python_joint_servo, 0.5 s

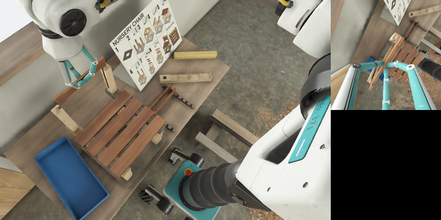R joints 84 16 -85 101 85 -94 -95, 533 63 408, 0 0 -100, -100 1 0, 2, tips 0 -12 199, 3 4 199, -5 4 198. Torso joints 470. Base. Camera 176 205 966, 18 -36 -92, -79 -60 8
arm.servo_j([1.474, 0.285, -1.482, 1.771, 1.483, -1.649, -1.658])
arm.gripper.move(0.002)
arm.move_thumb(0.000, -0.012, 0.199)
arm.move_index(0.003, 0.004, 0.199)
arm.move_middle(-0.005, 0.004, 0.198)
torso.move(0.470)
base.move(0.000, 0.000, 0.000)

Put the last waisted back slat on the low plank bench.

arm.servo_j([1.428, 0.571, -1.505, 2.082, 1.455, -1.622, -1.633])
arm.gripper.move(0.018)
arm.move_thumb(0.000, 0.007, 0.192)
arm.move_index(-0.018, -0.010, 0.187)
arm.move_middle(0.016, -0.009, 0.188)
